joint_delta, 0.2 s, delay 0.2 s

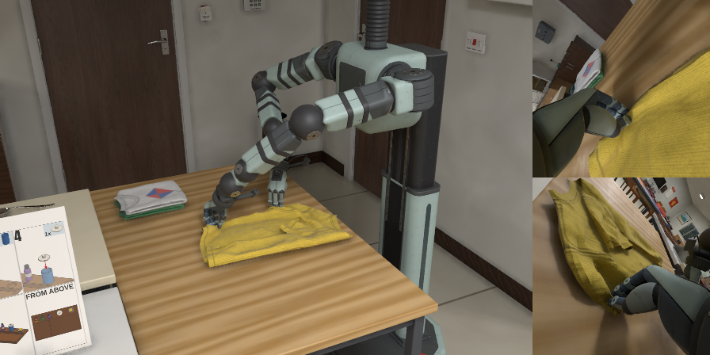R joints 57 56 72 125 12 34 -113, 319 -104 14, 0 0 -100, 59 81 0, 0, tips 13 31 105, 18 42 105, 4 41 105, -11 38 102. L joints 84 -4 36 55 0 -17 -77, 544 -66 13, 1 0 -100, -30 95 0, 0, tips 15 -38 102, 18 -50 106, 3 -46 105, -11 -42 102. Torso joints 791. Base. Camera 964 1368 832, -34 -85 -41, -92 39 -3

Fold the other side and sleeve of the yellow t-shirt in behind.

R505505499511504505505500t504537479i497477487m500489493r500500500 L504502499508503502501500t502474484i498522490m500510495r500500500 B500500500
